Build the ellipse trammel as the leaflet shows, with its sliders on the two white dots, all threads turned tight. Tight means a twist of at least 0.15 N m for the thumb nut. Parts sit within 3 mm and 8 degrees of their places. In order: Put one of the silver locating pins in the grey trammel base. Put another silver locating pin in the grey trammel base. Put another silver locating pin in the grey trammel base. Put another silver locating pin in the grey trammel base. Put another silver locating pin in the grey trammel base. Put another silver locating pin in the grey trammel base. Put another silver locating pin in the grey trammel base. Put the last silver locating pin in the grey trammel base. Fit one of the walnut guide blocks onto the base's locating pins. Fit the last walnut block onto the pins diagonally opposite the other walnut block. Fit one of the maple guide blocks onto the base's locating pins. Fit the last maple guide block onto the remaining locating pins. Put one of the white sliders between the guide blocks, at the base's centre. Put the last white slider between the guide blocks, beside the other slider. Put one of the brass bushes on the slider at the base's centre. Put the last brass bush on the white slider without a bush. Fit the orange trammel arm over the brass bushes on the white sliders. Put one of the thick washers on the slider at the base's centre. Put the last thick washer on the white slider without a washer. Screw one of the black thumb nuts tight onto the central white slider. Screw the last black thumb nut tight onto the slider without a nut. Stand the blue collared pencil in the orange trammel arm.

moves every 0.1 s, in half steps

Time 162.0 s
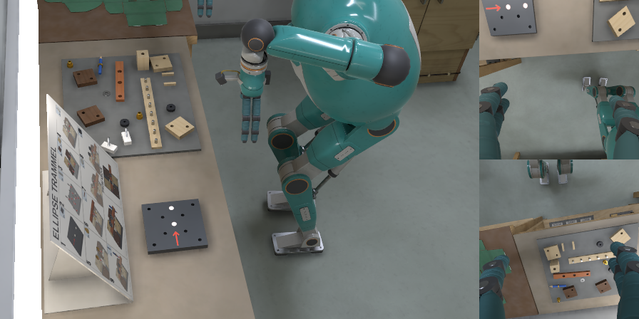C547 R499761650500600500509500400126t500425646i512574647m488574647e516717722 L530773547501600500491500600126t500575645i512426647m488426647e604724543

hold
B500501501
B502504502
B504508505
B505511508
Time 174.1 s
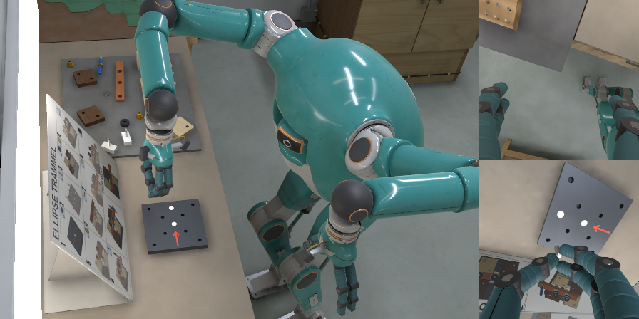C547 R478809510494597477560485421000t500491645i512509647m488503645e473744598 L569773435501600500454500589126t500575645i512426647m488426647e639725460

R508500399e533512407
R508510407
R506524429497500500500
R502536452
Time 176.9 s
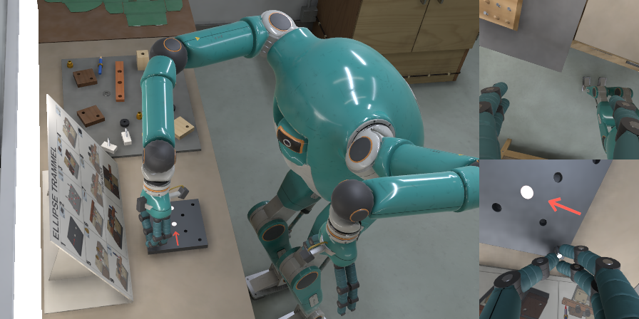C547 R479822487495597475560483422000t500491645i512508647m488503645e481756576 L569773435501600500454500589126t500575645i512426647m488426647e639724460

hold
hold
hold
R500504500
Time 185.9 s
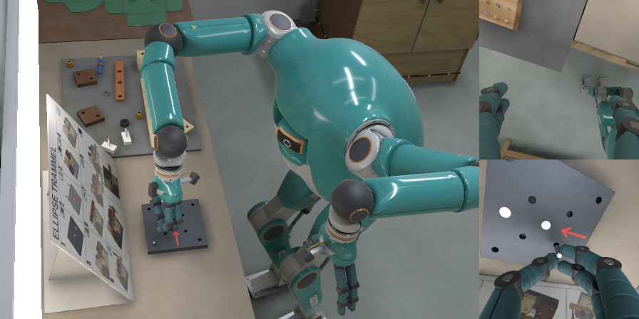C547 R485820496495597476560483422000t500491645i512509647m488505645e477751584 L569773435501600500454500589126t500575645i512426647m488426647e639724460

hold
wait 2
R500502500
R498506499
hold
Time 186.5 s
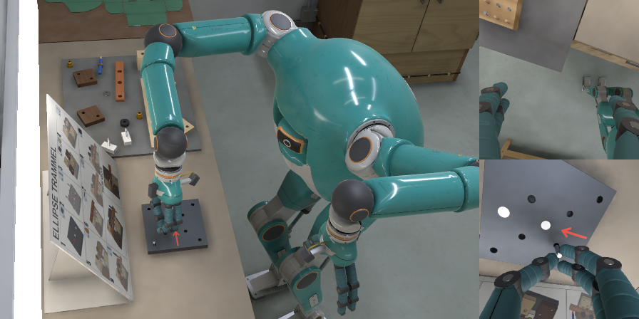C547 R484821496495597476560483422000t500491645i512509647m488505645e477752583 L569773435501600500454500589126t500575645i512426647m488426647e639724460

hold
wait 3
R500502500
R500504500
R502506501
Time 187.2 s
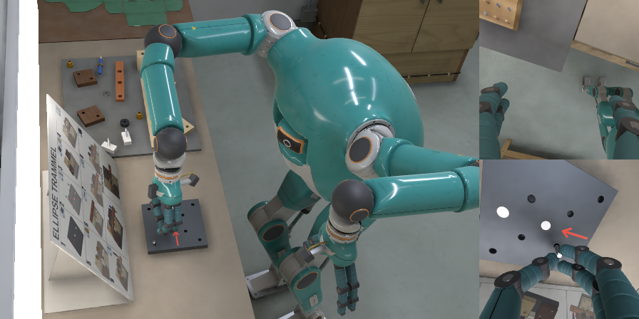C547 R485821496496597476560483422000t500491645i512509647m488505645e477752583 L569773435501600500454500589126t500575645i512426647m488426647e639724460

R502506501
R500506500
R498506499
hold
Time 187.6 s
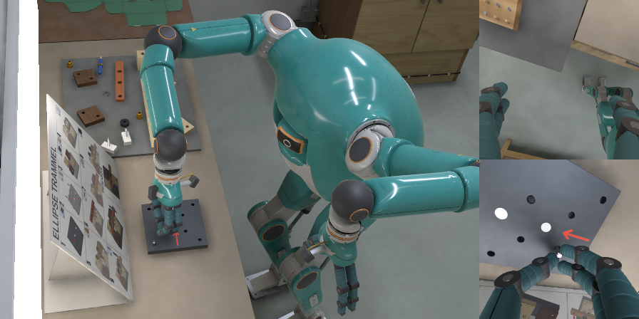C547 R485822496496597476560483422000t500491645i512509647m488505645e477753583 L569773435501600500454500589126t500575645i512426647m488426647e639724460

hold
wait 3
R500504500
R500508500t500502500i500496499
Rt500501500i500499500
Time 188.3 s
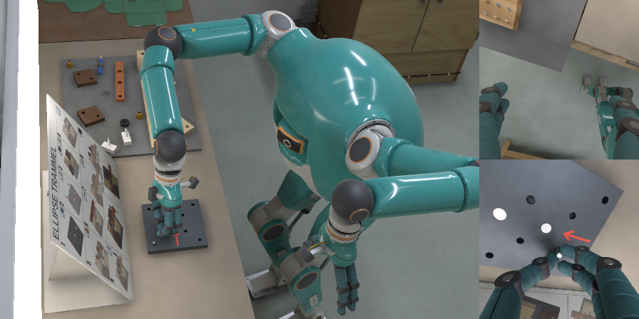C547 R485823496496597476560483422000t500491645i512509647m488505645e477753583 L569773435501600500454500589126t500575645i512426647m488426647e639724460

Rt500499500i500501500m500501500
Rt500497500i500502500m500503500
Rt500496500i500503499m500504500
Rt500495500i500504499m500505500
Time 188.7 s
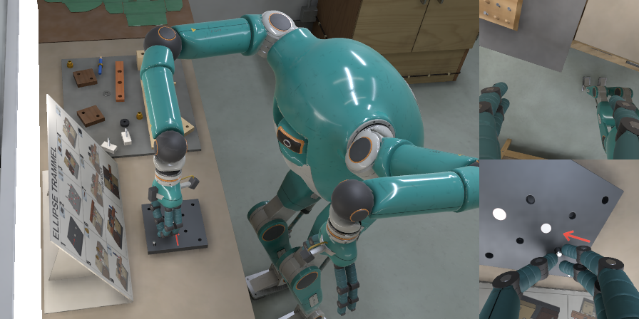C547 R485823496496597476560483422003t500489645i512512647m488508645e477753583 L569773435501600500454500589126t500575645i512426647m488426647e639724460

Rt500492501i500505500m500508501
Rt500492501
Rt500492501i500502500m500505501
Rt500493501
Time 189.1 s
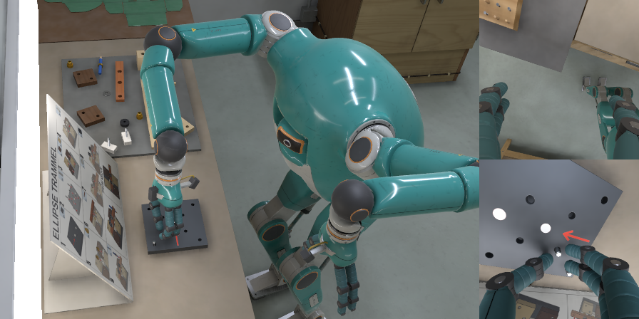C547 R485823496495597475560483422015t500483645i512516647m488515646e477753583 L569773435501600500454500589126t500575645i512426647m488426647e639724460

Rm500502500
hold
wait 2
R499486502
R499466504t500497502
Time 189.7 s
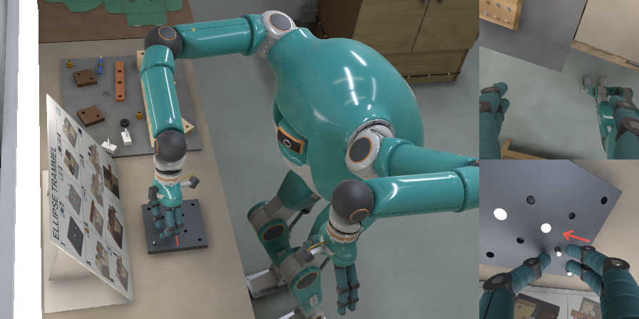C547 R485822496495597476560483421019t500480645i512516646m488516646e477753583 L569773435501600500454500589126t500575645i512426647m488426647e639724460

R497452521t500502500e495466525
R492452546t500504500
R487462573
R483478593502500501500
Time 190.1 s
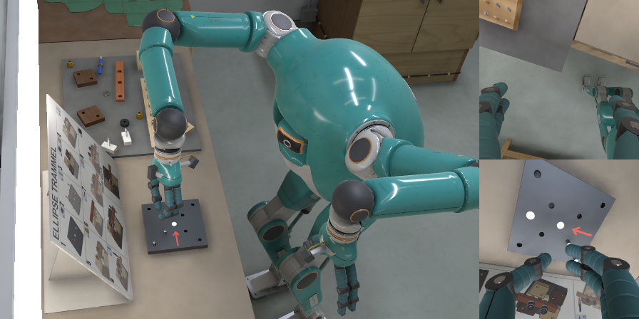C547 R483812505495597475560483421017t500482646i512516646m488516646e474746593 L569773435500600500454500589126t500575645i512426647m488426647e639725460

R481488602e478482597
R481492605e484484602
R481496605502500501500e491486603
R481498605
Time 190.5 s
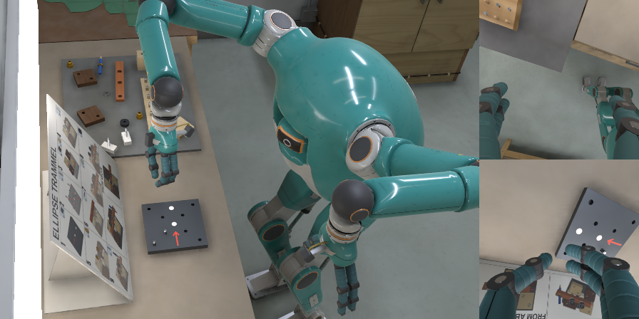C547 R479810528494597476560484421016t500483646i512516646m488516646e470742616 L569773435501600500454500589126t500575645i512426647m488426647e639724460

R481496605
R481496608
R481496608502500501500e523494609
R481494605
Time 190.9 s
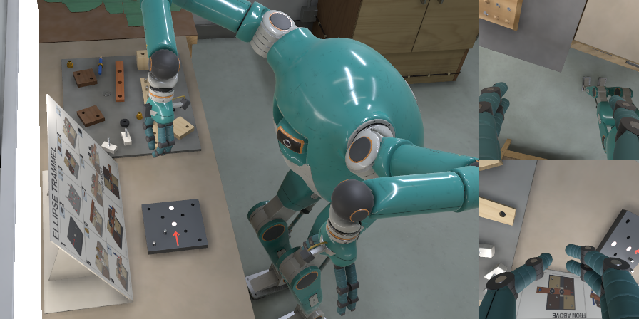C547 R475809552493597476560484421016t500483646i512516646m488516646e473742641 L569773435500600500454500589126t500575645i512426647m488426647e639724460

R482494603503500500500
R481496605503500500500
R481502602502500501500
R483508596
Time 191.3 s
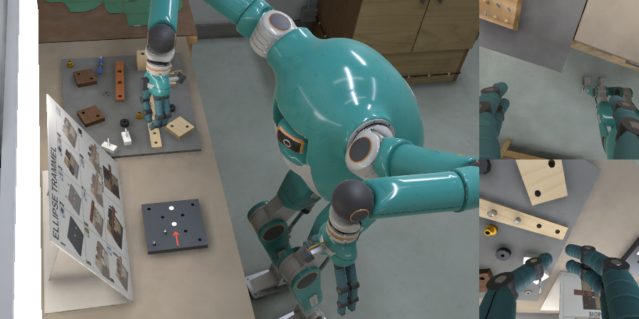C547 R471808575493597476560485421016t500483646i512516646m488516646e483743663 L569773435500600500454500589126t500575645i512426647m488426647e639724460

R486522578502500501500
R489534556
R494538532
R498534511
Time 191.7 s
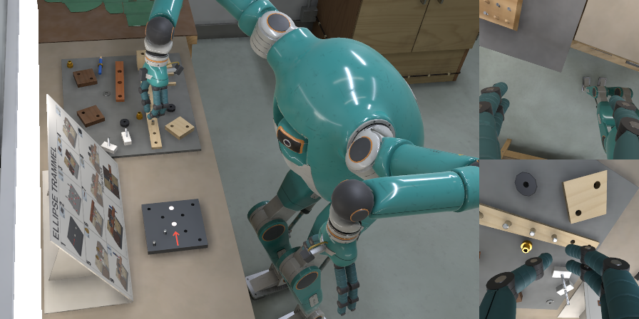C547 R468815588492597477560486421016t500483646i512516646m488516646e491746674 L569773435500600500454500589126t500575645i512426647m488426647e639724460

R500520500
hold
R500500500
hold
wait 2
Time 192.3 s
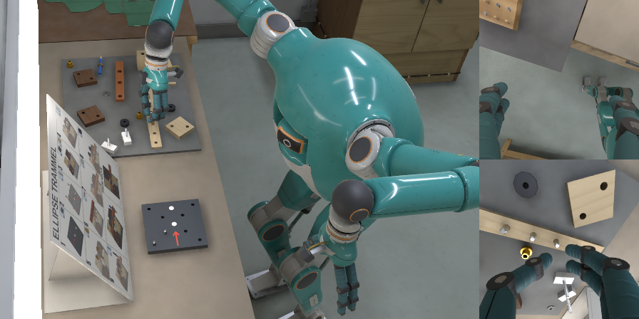C547 R468817589492597477560486421016t500483646i512516646m488516646e490746674 L569773435501600500454500589126t500575645i512426647m488426647e639724460

R500512500
R500524500
R500526500
R500520500
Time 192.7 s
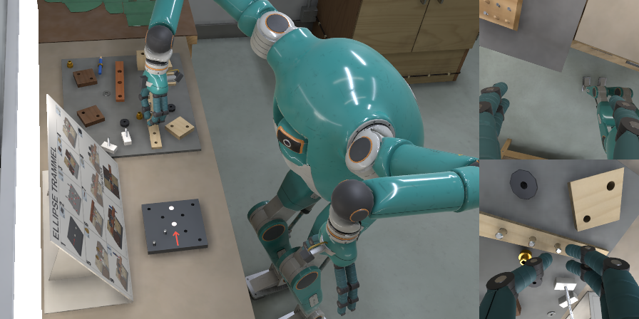C547 R468821589492597477560486421016t500483646i512516646m488516646e490747673 L569773435501600500454500589126t500575645i512426647m488426647e639724460

R500512500
hold
Rt500505500i500496500m500496500
hold
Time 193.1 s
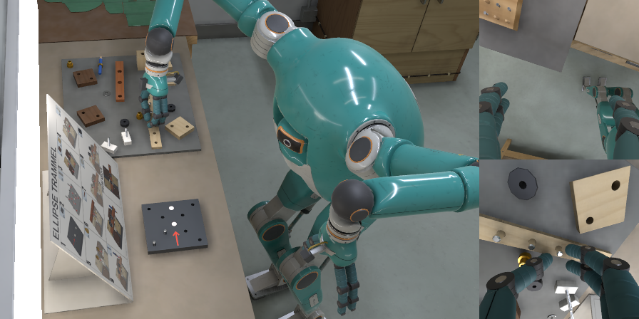C547 R468823589492597477560486421015t500483646i512515646m488516646e489748673 L569773435501600500454500589126t500575645i512426647m488426647e639724460

Rt500505500i500495500m500496500
Rt500505500i500495500m500495500
Rt500505500i500495500
Rt500505500i500495500m500495500
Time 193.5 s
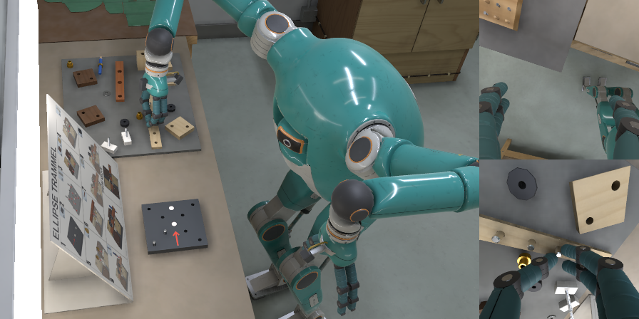C547 R468823589492597477560486421003t500490646i512510647m488510646e489748673 L569773435501600500454500589126t500575645i512426647m488426647e639724460

Rt500501500i500500499m500495500
Ri500500499m500495500
Rt500503499i500496499m500500499
Rt500506498i500494499m500499499
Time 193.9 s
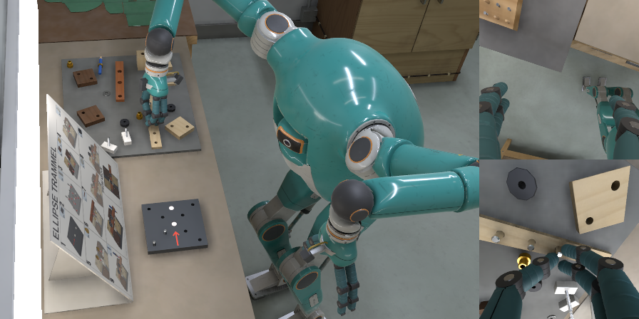C547 R468823589492597477560486421000t500491646i512511647m488505646e489748673 L569773435501600500454500589126t500575645i512426647m488426647e639724460

hold
Ri500494498
hold
hold
hold
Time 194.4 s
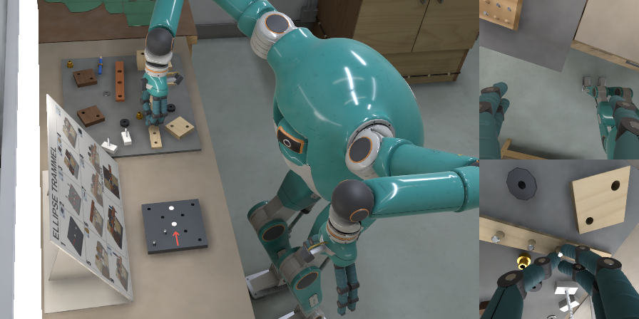C547 R468823589492597477560486421000t500493645i512510647m488505646e489748673 L569773435501600500454500589126t500575645i512426647m488426647e639724460

hold
R499500502
R500498503
R500490503
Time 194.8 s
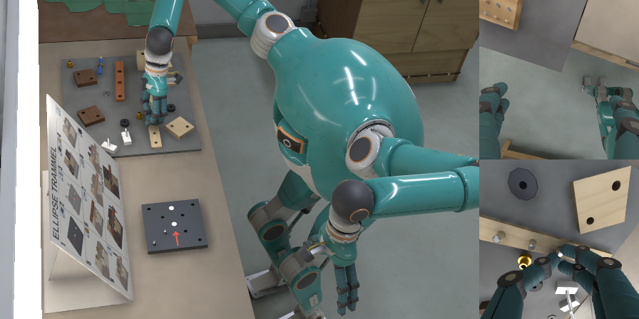C547 R468823589492597477560486421000t500493646i512510647m488505646e490748673 L569773435501600500454500589126t500575645i512426647m488426647e639724460

R500480500
R502468494
R506460487
R514460462e481486470
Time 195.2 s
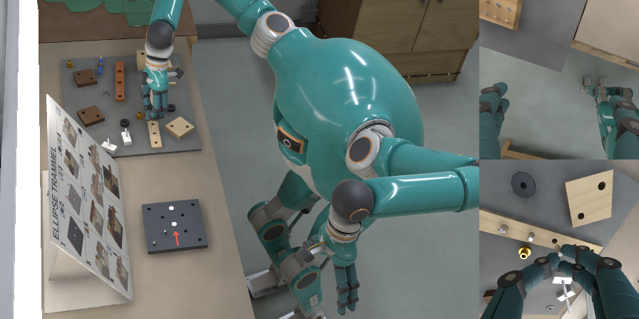C547 R469816588492597477560486421000t500493646i512510647m488505646e490746673 L569773435501600500454500589126t500575645i512426647m488426647e639724460

R524468439e465482449
R529480420501500498500
R534492411
R535496407498500499500
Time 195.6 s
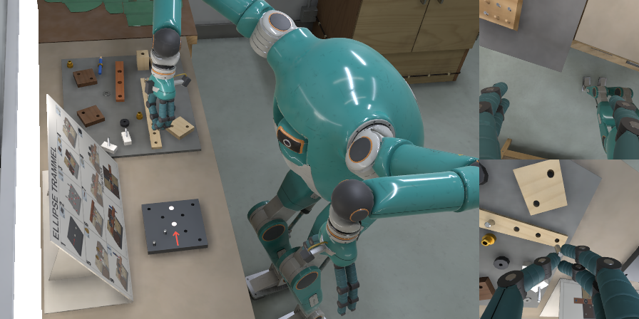C547 R475811571493597478560486421000t500493646i512510647m488505646e480743658 L569773435501600500454500589126t500575645i512426647m488426647e639724460

R537496405
R537498405e467488398
R537498405498500499500e474490398
R535498407e482492398
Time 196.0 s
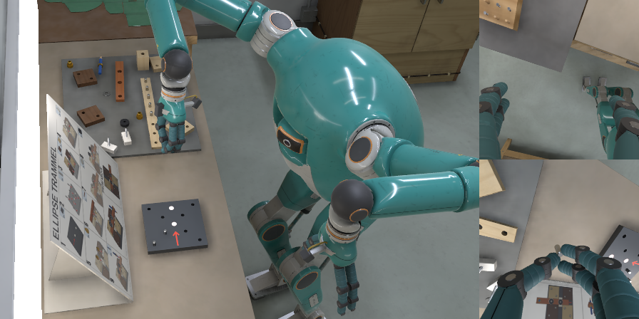C547 R483811550493597477560485421000t500493646i512510647m488505646e472742636 L569773435501600500454500589126t500575645i512426647m488426647e639724460

R537498405498500499500
R537498405
R537498405498500499500
R537498405t500503499i500493497e511496404
